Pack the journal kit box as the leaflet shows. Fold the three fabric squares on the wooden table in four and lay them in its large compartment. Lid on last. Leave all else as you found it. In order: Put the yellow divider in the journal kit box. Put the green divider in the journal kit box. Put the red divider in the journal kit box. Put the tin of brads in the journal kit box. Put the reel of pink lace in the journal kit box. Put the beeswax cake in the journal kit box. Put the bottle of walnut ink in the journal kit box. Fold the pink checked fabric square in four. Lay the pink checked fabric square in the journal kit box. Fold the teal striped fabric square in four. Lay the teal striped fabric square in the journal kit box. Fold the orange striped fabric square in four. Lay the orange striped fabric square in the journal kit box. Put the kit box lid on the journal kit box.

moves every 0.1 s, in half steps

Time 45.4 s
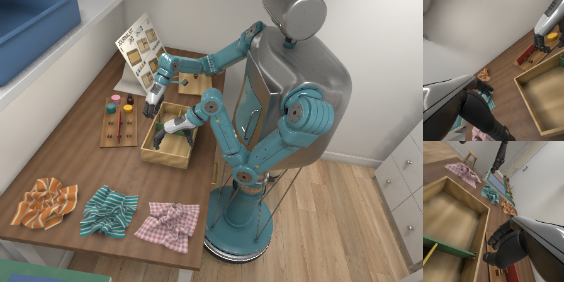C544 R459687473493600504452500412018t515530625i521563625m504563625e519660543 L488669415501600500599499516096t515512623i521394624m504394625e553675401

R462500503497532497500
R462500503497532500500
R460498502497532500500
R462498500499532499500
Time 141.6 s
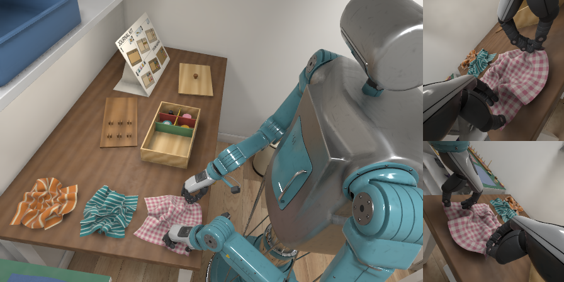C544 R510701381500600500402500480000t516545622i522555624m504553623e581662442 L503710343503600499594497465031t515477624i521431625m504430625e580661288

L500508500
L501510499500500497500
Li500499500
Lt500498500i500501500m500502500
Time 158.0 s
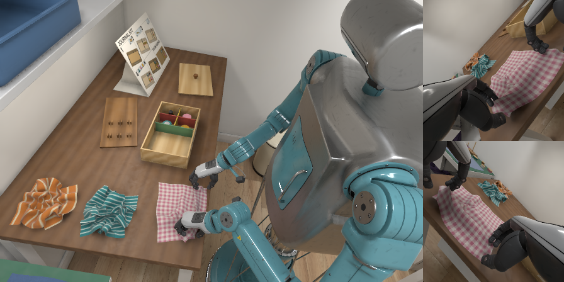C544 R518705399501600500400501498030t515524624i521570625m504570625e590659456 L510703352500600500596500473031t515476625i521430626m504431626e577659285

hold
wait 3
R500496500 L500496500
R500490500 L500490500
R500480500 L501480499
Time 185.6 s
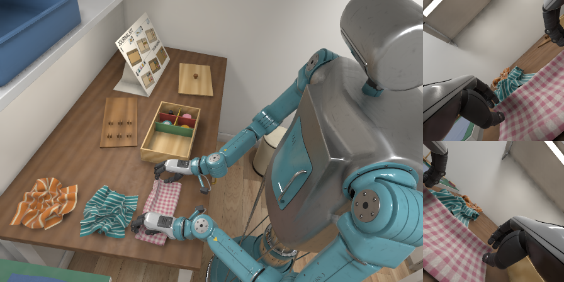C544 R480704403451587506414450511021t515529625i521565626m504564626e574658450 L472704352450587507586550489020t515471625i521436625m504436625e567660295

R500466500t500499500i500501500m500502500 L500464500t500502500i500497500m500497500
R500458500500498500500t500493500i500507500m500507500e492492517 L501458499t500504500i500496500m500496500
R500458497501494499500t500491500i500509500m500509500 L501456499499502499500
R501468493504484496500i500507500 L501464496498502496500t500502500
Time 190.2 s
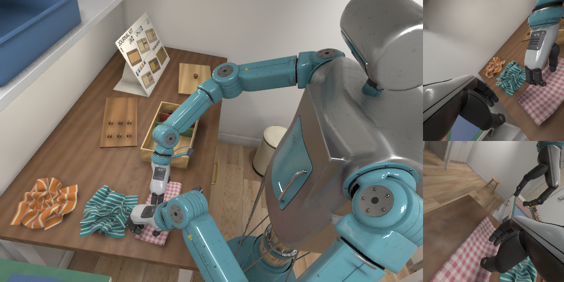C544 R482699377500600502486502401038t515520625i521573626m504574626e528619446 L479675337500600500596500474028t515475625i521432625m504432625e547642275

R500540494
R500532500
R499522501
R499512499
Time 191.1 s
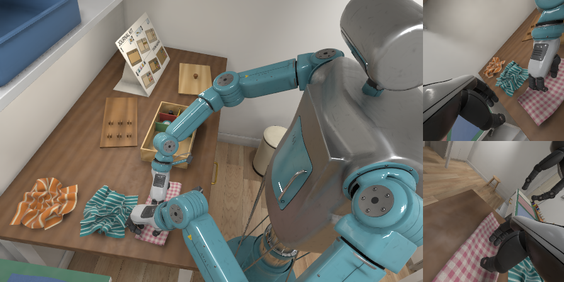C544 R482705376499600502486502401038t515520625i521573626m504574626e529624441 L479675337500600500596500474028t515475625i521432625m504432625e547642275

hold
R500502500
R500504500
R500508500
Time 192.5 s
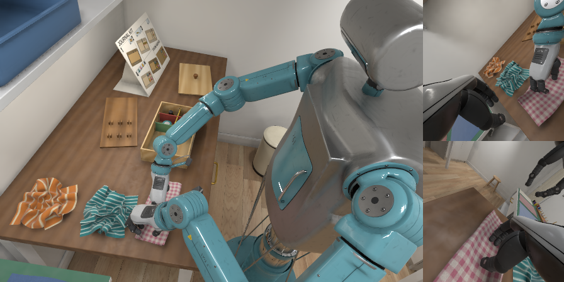C544 R482709376501600502486502401038t515520625i521573626m504574626e530626439 L479675337500600500596500474028t515475625i521432625m504432625e547642275

R500506500
R500508500
R500510500
hold
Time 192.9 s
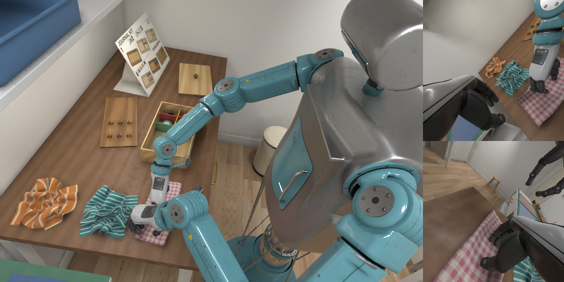C544 R482710376501600501486502401037t515520625i521572625m504573625e531627438 L479675337500600500596500474028t515475625i521432625m504432625e547642275

Rt500503500i500498500m500498500
R500508503t501506499m500499500
Rt501511498i500495499m500498499
Rt501511498i500494499m500497500
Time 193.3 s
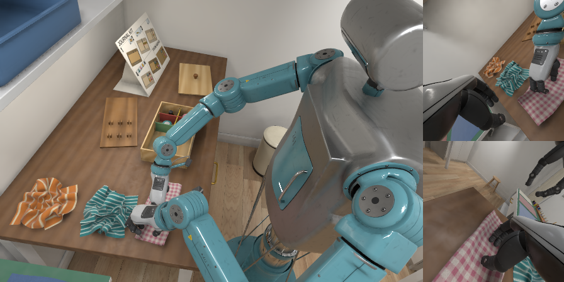C544 R482710376501600501487501401031t515525624i521571625m504571625e531627438 L479675337500600500596500474028t515475625i521432625m504432625e547642275

Rt501510498i500493499m500497500
R500508503t501514496i499490498m500495499
Rt501517494i499487496m500493498
R503508503t501516494i499488496m500493498
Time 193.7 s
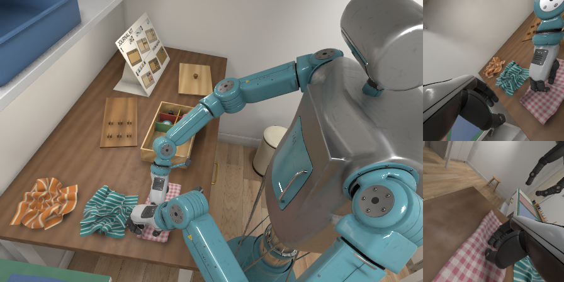C544 R481710376501600502486502401007t516541620i520560623m504566623e531627437 L479675337500600500596500474028t515475625i521432625m504432625e547642275

Rt501508497i500493498m500495499
R501506501500502500500t500502500i500497500m500498501
R501508501t500498502i500499501m500501502
Rt499496503i500501502
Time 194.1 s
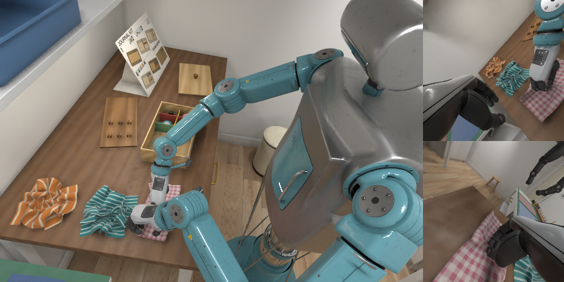C544 R481710376500600501486501401001t516543620i520557623m504561623e531627438 L479675337500600500596500474028t515475625i521432625m504432625e547642275

Rt499496502
Rt500496502m500501502
Rt500499501m500500501
Rt500503499i500499500m500499500
Rt501506498i500497499m500498500
R503508503t501514494i500492497m500495499
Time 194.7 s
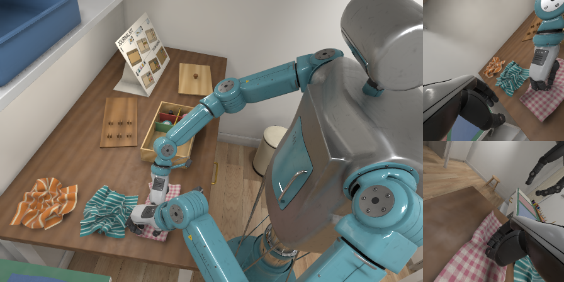C544 R481710376500600501486501401001t516541622i520555623m504559623e531627438 L479675337500600500596500474028t515475625i521432625m504432625e547642275

Rt502516493i500490496m500495498
Rt502516493m500496499
R503508503t502516493i500489496m500497499
R503510503t502517493
Rm500497499
Ri499488496
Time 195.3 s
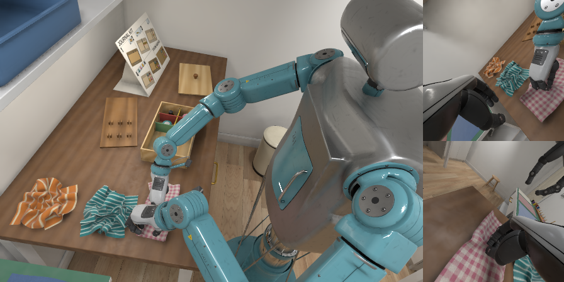C544 R481710376500600501485501401000t517543622i522556623m504554622e531627438 L479675337500600500596500474028t515475625i521432625m504432625e547642275

Rt501517492
Rt501518492m500497499
Ri498487495
hold
R503508503i499487495m500497499
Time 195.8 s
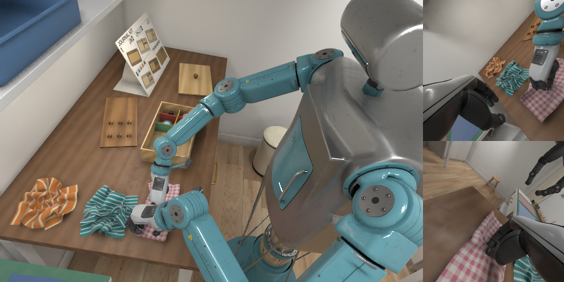C544 R481710376500600501485501401000t516543622i520555624m504554622e531627438 L479675337500600500596500474028t515475625i521432625m504432625e547642275

Rt502519492
R503502503
R503496503
R504490501500498500500t502519491i499486494
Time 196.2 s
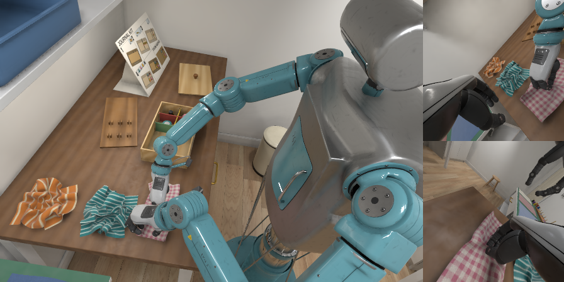C544 R482710376501600502486502401000t516543622i521556624m504553623e531627439 L479675337500600500596500474028t515475625i521432625m504432625e547642275

R501482501t502519491m500497499
R501478501
R501480501
R503484500i499485494m501497499
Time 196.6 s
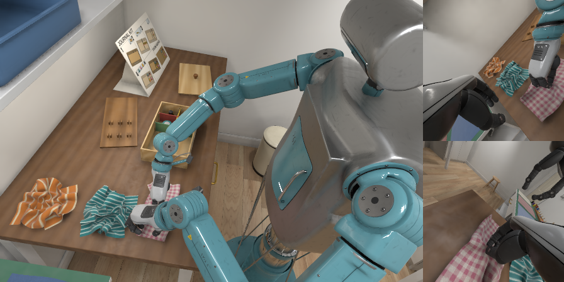C544 R482706377500600501486502401000t516543622i521556624m504553623e530625442 L479675337500600500596500474028t515475625i521432625m504432625e547642275

R501486499
R500490500499498499500
R500494500t502520491
hold
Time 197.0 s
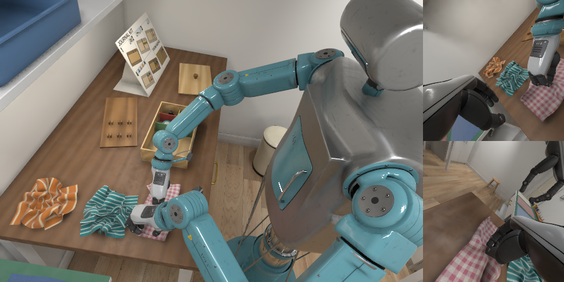C544 R482703377501600501487501401000t517543623i521555624m505553623e529624443 L479675337500600500596500474028t515475625i521432625m504432625e547642275

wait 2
Rm500496499
hold
R500500500m500496498
Rt502521491i498484494
hold
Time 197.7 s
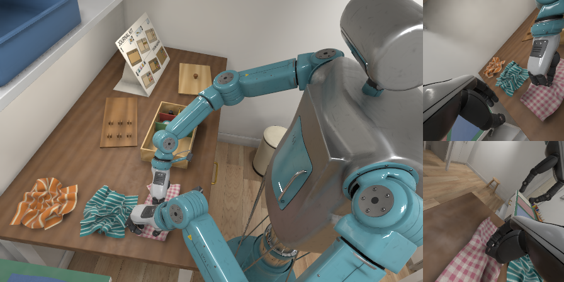C544 R482703377501600501487501401000t516543623i521555625m505552623e529623443 L479675337500600500596500474028t515475625i521432625m504432625e547642275

Rt502521490
Ri501483493m500496498
hold
Rt502521490
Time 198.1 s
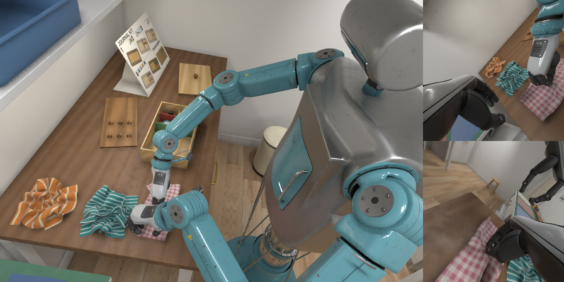C544 R482703377501600501487501401000t517544623i522554625m504552623e529623443 L479675337500600500596500474028t515475625i521432625m504432625e547642275

Rm500495498
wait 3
Rt501521490
R500502500
R500504500499500501500
R499508499
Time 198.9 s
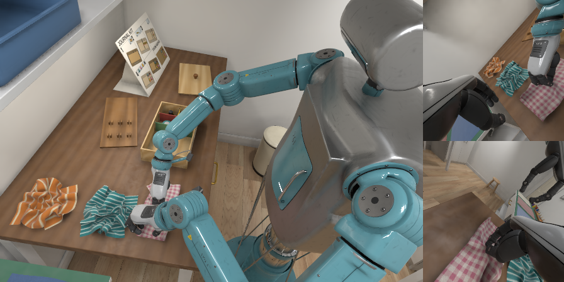C544 R482704376501600501487501401000t517544623i523554625m504551623e529624443 L479675337500600500596500474028t515475625i521432625m504432625e547642275

R499510499
R499510499500502500500
R499512499
R499512499
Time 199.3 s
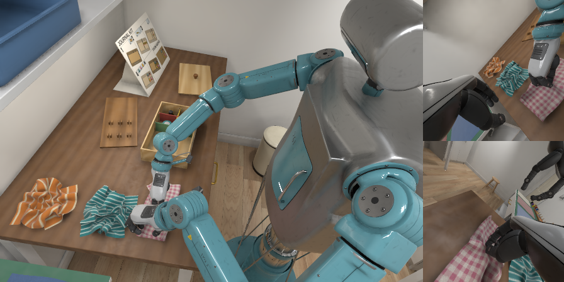C544 R482706376500600500486500401000t517544623i523554625m504551623e530625441 L479675337500600500596500474028t515475625i521432625m504432625e547642275

R500512500499500501500
R499512501
R497512500
R499510499
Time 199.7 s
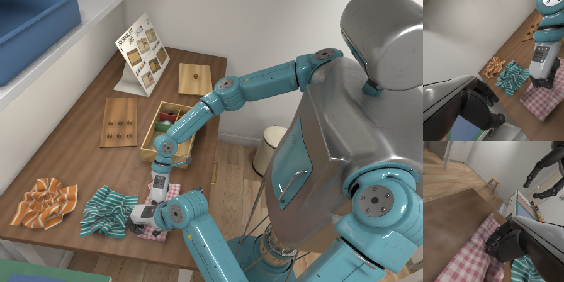C544 R481708376500600500486500401000t517544623i523554625m504551623e531627440 L479675337500600500596500474028t515475625i521432625m504432625e547642275

R500508497
R500506500
R500500500
hold
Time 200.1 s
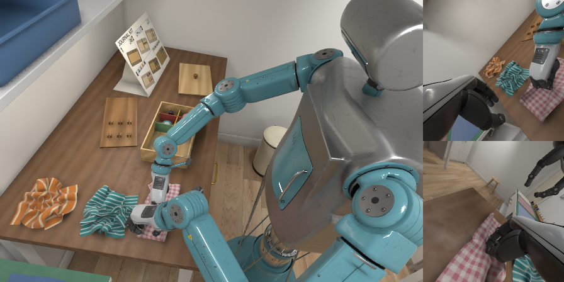C544 R482709376500600500486500401000t517545623i524554625m504551623e531628439 L479675337500600500596500474028t515475625i521432625m504432625e547642275

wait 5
Rt501517493i497487495m501497499
Rt500505498i497495498m500502501
Rt499494501i498502500m500506502
Rt499491501i498504500m500507502
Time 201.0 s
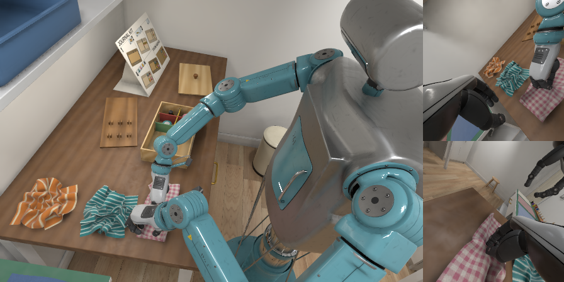C544 R481709376500600500486500401000t515543623i522555625m504554624e531628439 L479675337500600500596500474028t515475625i521432625m504432625e547642275

Rt500490502m500506502
Rt500495501m500502500
R500500500t500495500i500504500m500503500
R500502500t500497500
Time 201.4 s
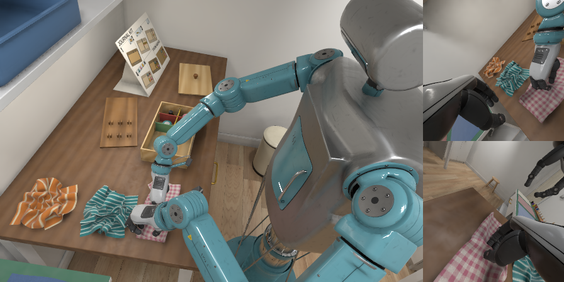C544 R481709376500600500486500401010t515534624i521559625m504559625e531628439 L479675337500600500596500474028t515475625i521432625m504432625e547642275

hold
R500502500m500501500
R500502500t500496500i500503500m500504500
hold
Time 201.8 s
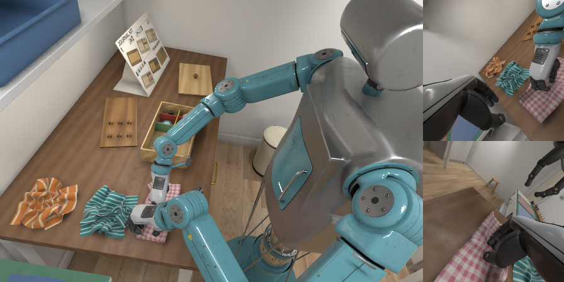C544 R481710376500600500486500401016t515532624i521562625m504563625e531628439 L479675337500600500596500474028t515475625i521432625m504432625e547642275

R500504500t500495500
hold
R501502501t500493500i500505500m500504500
Rt500493500i500506500m500505500
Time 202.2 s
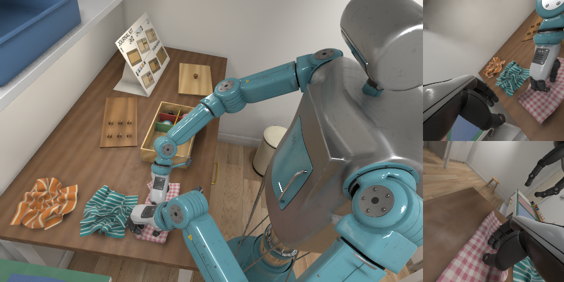C544 R482710376500600500486500401023t515527624i521565625m504566625e531628439 L479675337500600500596500474028t515475625i521432625m504432625e547642275

Rt500493500m500505500
Rt500494501i500505501m500505501
Rt500495501i500505501
Rm500503501
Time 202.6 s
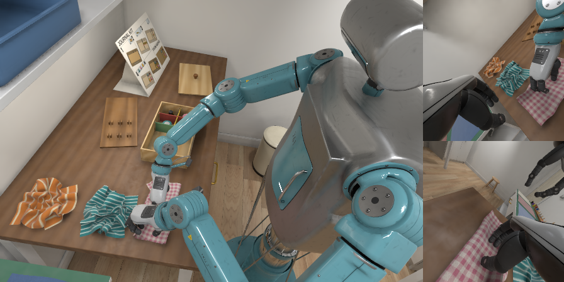C544 R482710376500600500486500401034t515522624i521570626m504570625e531628439 L479675337500600500596500474028t515475625i521432625m504432625e547642275

Rm500502500
R500502500t500502500i500499500m500500499
Rt501508499i500495499m500497499
Rt501513498i500492498m500495499
Rt501515497i500490498m500495499
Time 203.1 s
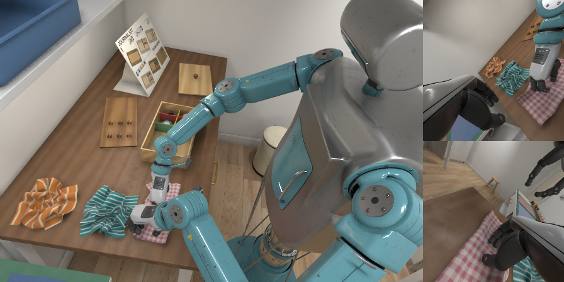C544 R482710376500600500486500401021t516530623i521565624m504567624e531628439 L479675337500600500596500474028t515475625i521432625m504432625e547642275

R500500500t501510498i500494499
Rt500502500i500498500m500498500
Rt499490502i500506501m500502501
Rt499488502i500508501m500504501 Lt500501500i500499500m500499500
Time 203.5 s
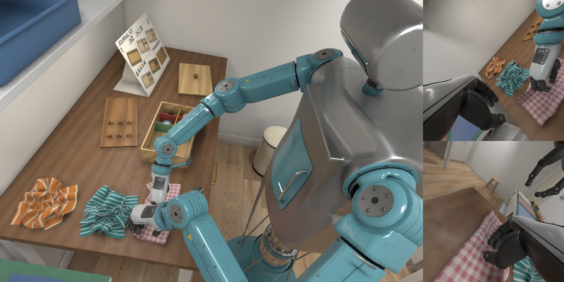C544 R482710376500600500486500401019t516531623i521564624m504566625e531628439 L479675337500600500596500474028t515475624i521432625m504432625e547642275

R499494499500502500500i500507501m500504501 L501502501
R500486500500506500500i500503501 L503504503
R500472500500510500500 L507506507
R500460500500514500500 L510508509
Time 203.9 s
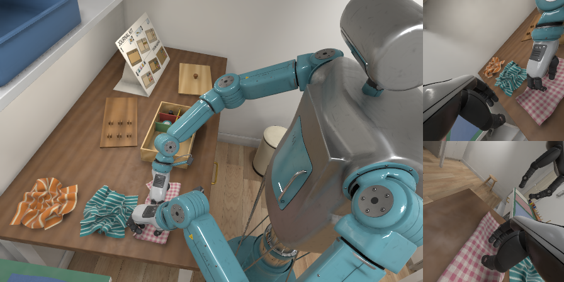C544 R481705376500600500481500402030t515524624i521569625m504569625e530626442 L480676338500600500596500474029t515475624i521431625m504431625e547642275

R502456504500520500500 L512512511
R503458508500526500500 L512514511
R508472512500528500500 L509514511500498500500
R509486517500530500500e490458526 L508512510500496500500
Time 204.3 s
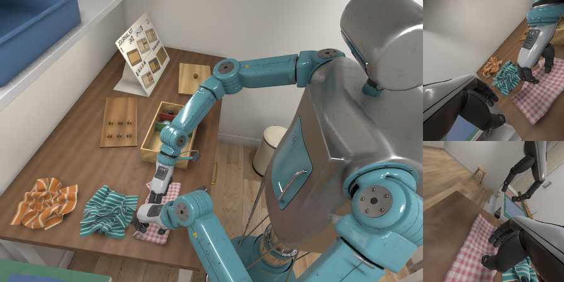C544 R482698378499600500463500407030t515524624i521569625m504569625e528617451 L482679341500600500597500474029t515475624i521431625m504431625e548644276

R511494518499530499500 L506512508500496500500
R511494518500532497500 L506512508500496500500
R512496516500532497500 L505512510500496500500
R509496517500532500500 L505512510500496500500
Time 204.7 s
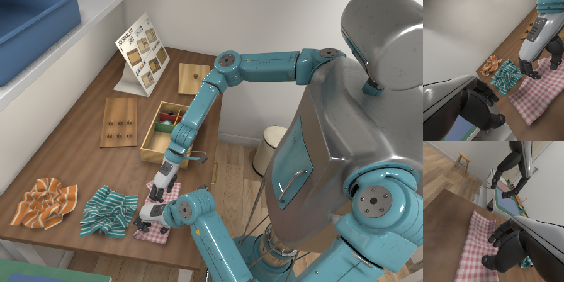C544 R485697382500600500443500418030t515524624i521569625m504569625e528613456 L483681343500600500597500477029t515475624i521431625m504431625e549646278

R508496518500530500500 L503512508500496500500
R508496518500530500500 L505512507500496500500
R508496518500532500500 L506512508500496500500
R509496519500532500500 L506512508500496500500
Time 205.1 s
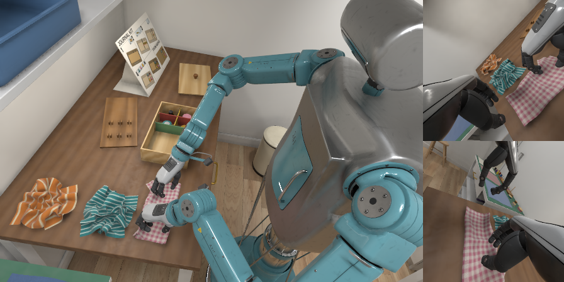C544 R487696386500600500425500433030t515524624i521569625m504569625e533618462 L484684344500600500598500480029t515475624i521431625m504431625e550647280

R509496519500532500500 L505512510500496500500
R509496519500530500500 L505512510500496500500
R508496518500530500500 L505510510500496500500
R508496518500530500500e513514509 L506510508
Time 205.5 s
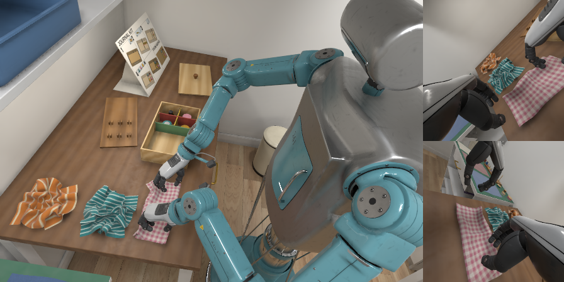C544 R488695390500600500412500452030t515524624i521569625m504569625e538623465 L485686346500600500599500483029t515475624i521431625m504431625e551649282

R509496517500530500500e510512507 L506512508500496500500
R511496518500532500500e512514505 L503512508500496500500
R511496518500532500500e512514505 L503512508500496500500
R508496518501530501500 L506512508500496500500
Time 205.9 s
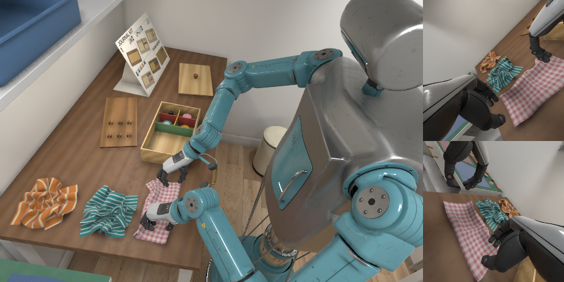C544 R491694394500600500404500474030t515524624i521569625m504569625e540626466 L486689348500600500599500486029t515475624i521431625m504431625e552650284

R509498517501530501500 L506512508500496500500
R509496517500530500500 L505510510500496500500
R511496518500530500500 L505510510
R509496517500528500500 L505510510500496500500
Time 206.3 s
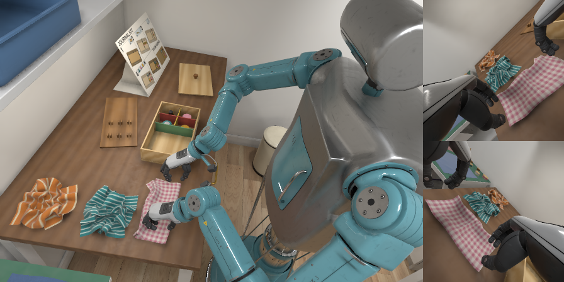C544 R493693397499600500400499496030t515524624i521569625m504569625e542629466 L487691350500600500599500488029t515475624i521431625m504431625e553652286

R508498515500524500500 L505510507
R506498511500520500500 L503508506
R505498507501514499500 L502506504500498500500
R502498504501508499500
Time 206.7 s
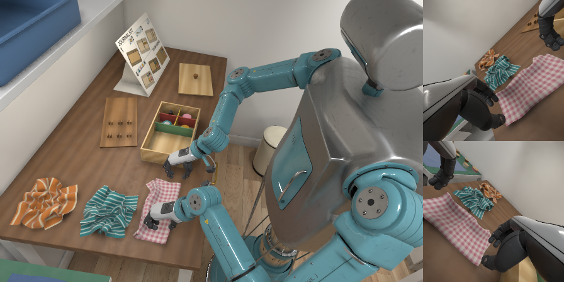C544 R494693400500600500400500509030t515524624i521569625m504569625e543631466 L488693351500600500600500490029t515475624i521431625m504431625e553653288

hold
hold
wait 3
R500504500 L501504499
R501510501 L503510497
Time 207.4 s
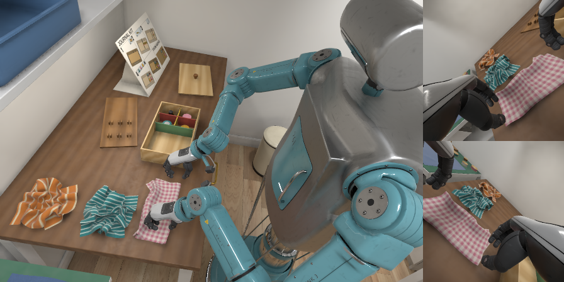C544 R494693400500600500400500510030t515524624i521569625m504569625e544631466 L488693351500600500600500490029t515475624i521431625m504431625e554653288

R501518501e501502499 L506518497499500501500
R501524501e503504497 L506526497
R501534501e507510495 L507534495
R503540503e508514494 L507540495
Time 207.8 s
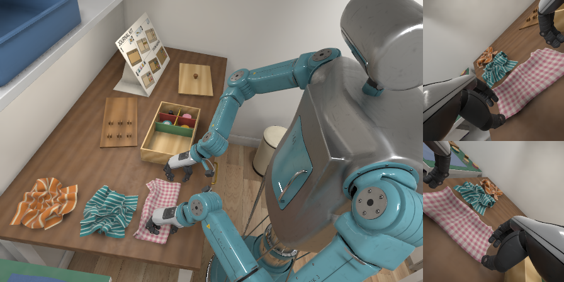C544 R494699400500600500400500510030t515524624i521569625m504569625e544632465 L489699350500600499600500490029t515475624i521431625m504431625e556654288

R501538501499500501500e507514493 L504538498501500501500
R500530500 L500532500
R500522500 L500522500
R500514500 L500512500
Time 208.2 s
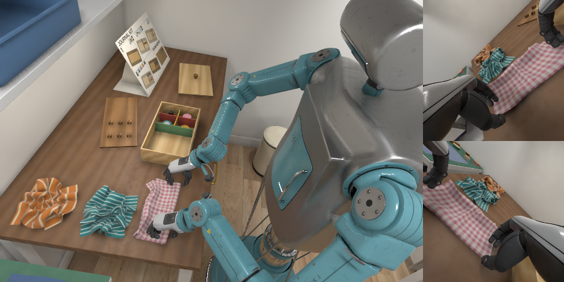C544 R494705400500600500400500510030t515524624i521569625m504569625e546635464 L490705350499600500600501490029t515475624i521431625m504431625e558655288

hold
L500502500
R500500500
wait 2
R500502500 L500502500
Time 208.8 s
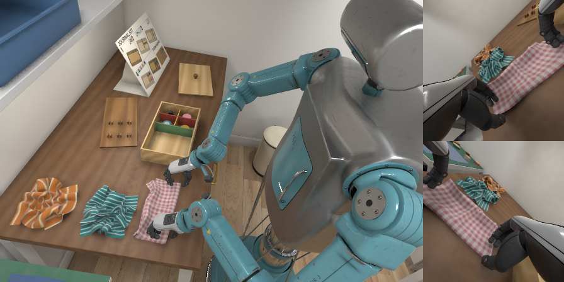C544 R494706400499600500400500510030t515524624i521569625m504569625e546635463 L489706350499600500600501490029t515475624i521431625m504431625e558655288

R500504500 L500504500
R500508500 L500508500
R501512501 L500510500
R501512501 L500512500
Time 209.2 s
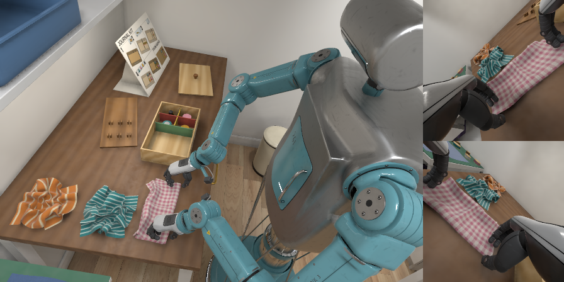C544 R494708401500600500400500510030t515524624i521569625m504569625e546636463 L489707350499600500600501490029t515475624i521431625m504431625e558655288

R500512500 L500512500499500499500
R500510500 L500508500
R500506500501500499500 L499504499
R500504500 L499504499
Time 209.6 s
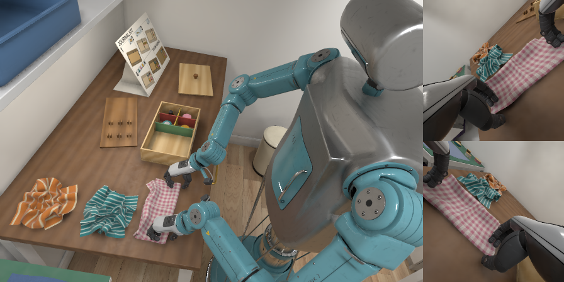C544 R494709401500600500400500510030t515524624i521569625m504569625e546637462 L489709350500600499600500490029t515475624i521431625m504431625e558655289

hold
hold
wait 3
R500504500 L500504500
R500506500 L500506500
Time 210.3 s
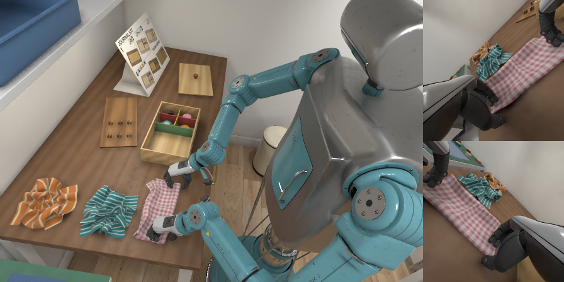C544 R494710401500600500400500510030t515524624i521569625m504569625e546637462 L489710350500600499600500490029t515475624i521431625m504431625e558655289

R500508500i500501500 L501508501
R501510501500500500500 L501510501501500499500
R503508500
Lt501499500
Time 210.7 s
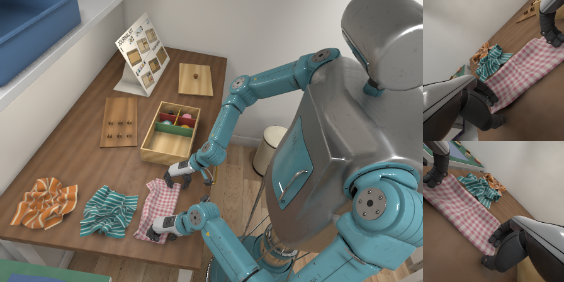C544 R494710401499600500400499510030t515524624i521569625m504569625e547637462 L489710350500600500600500491029t515476624i521431625m504432625e558655289

Rt500505500i500497500m500499500 Lt501494499i500502500m500501500
Rt501514497i500492498m500496499 L503508500t502486497i500506499m500503499
Rt502523493i500486496m500492498 Lt502479494i500511497m501506498
Rt502520493i500486496m500492498 Lt501483495i500511497m501506499
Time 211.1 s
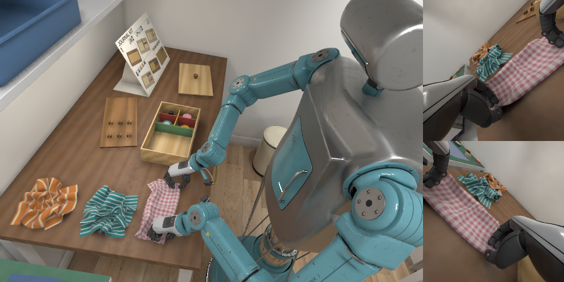C544 R494710401499600500400499510005t516541620i521559622m504563623e547637462 L489710350500600500600500490007t516460621i521439623m504436623e559655289

Rt499490503i500505502m500502502 Lt499510503i500496502m500498502
R500504500t498484506 Lt499513505i500495503m500498503
R500506500t499492503i500504502m500502502 L501508499t500505502i500498501m500498501
Rt501507498i500496499m500497500 L499510499t500504501i500497501m500499501
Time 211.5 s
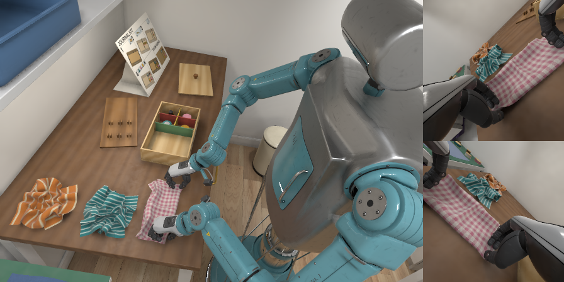C544 R494710400499600500400499510012t515535623i521561624m504563624e547637462 L490710350500600500600500490015t515468624i521438624m504437624e559655289

Rt501507498i500495499
Rt501510497i500493498m500496499 L499508499t500500501i500500501m500501501
Rt501508497i500494498m500497499 L501508499t500495499m500499500
Rt500506498i500495499m500498500 Lt501487497i500504499m500501500
